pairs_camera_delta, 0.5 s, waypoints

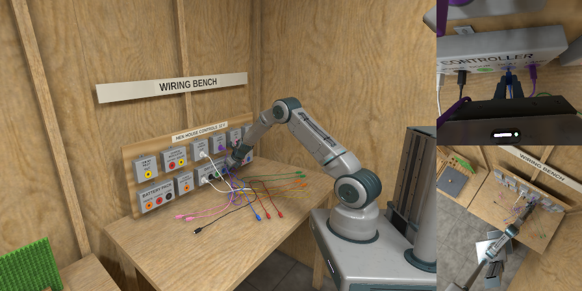R 55 147 1419, -37 67 65, 70 -26 66, 12. Base. Camera 658, -5 -95 -31

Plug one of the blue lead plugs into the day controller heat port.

position x=-10 y=-3 z=+10 rotation rx=-0.3 ry=-0.3 rz=-0.1 grip=-12 | base forward=+0 left=+0 turn_left=+0.0
